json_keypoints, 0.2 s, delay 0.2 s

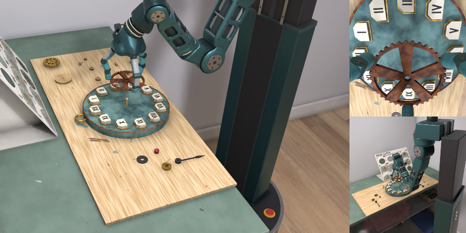R 426 -142 132, 0 0 -100, -64 77 0, 96, tips 0 -57 153, 49 28 152, -48 28 152. Base. Camera 1219 749 889, -61 -53 -60, -70 71 9
{"arm": {"points": [425.9, -141.4, 252.4, 463.0, -186.1, 132.4, 388.5, -97.0, 132.5], "thumb": [0.0, -56.9, 152.7], "index": [48.9, 28.2, 152.2], "middle": [-48.4, 27.9, 152.5]}, "base": [0.0, 0.0, 0.000]}

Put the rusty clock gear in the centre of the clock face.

{"arm": {"points": [426.1, -140.5, 215.5, 458.6, -179.6, 95.6, 393.5, -101.7, 95.5], "thumb": [0.0, -48.1, 152.4], "index": [33.9, 21.2, 151.2], "middle": [-33.8, 20.2, 151.6]}}
